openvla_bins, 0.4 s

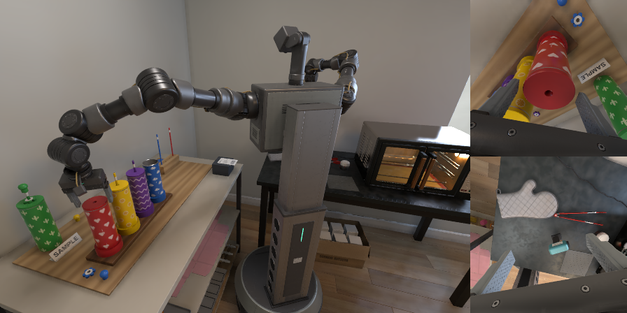R 522 -355 1570, 0 90 43, 97 -10 21, 110. L -475 150 732, -7 78 62, -96 12 -26, 87. Base. Camera 1532, 0 -90 -43

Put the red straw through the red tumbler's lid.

128 128 128 128 128 128 255 128 82 106 128 128 128 203 128 128 128
